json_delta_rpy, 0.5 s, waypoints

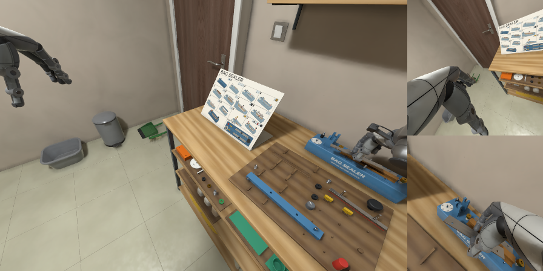R 599 -557 112, 8 17 -98, 82 -57 -3, 8, tips 17 34 122, 18 67 124, 7 49 67, -11 47 60. L 472 399 414, 0 0 -100, -100 0 0, 104, tips 9 10 133, 25 -112 135, 6 -113 135, -11 -113 131. Base. Camera 138 5 572, 76 5 -65, 6 -100 0

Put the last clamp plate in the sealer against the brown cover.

{"right": {"position": {"x": -14.6, "y": -55.9, "z": -25.3}, "rotation": {"roll": -5.0, "pitch": -1.6, "yaw": -15.2}, "grip": 0.00, "thumb": {"thumb_x": 0.0, "thumb_y": 15.0, "thumb_z": -5.0}, "index": {"index_x": 3.2, "index_y": -17.0, "index_z": -9.0}, "middle": {"middle_x": 0.0, "middle_y": -0.9, "middle_z": 0.5}, "ring": {"ring_x": 0.0, "ring_y": 0.0, "ring_z": -0.1}}, "left": {"position": {"x": 0.5, "y": -0.3, "z": -0.2}, "rotation": {"roll": 0.1, "pitch": 0.0, "yaw": 0.0}}}
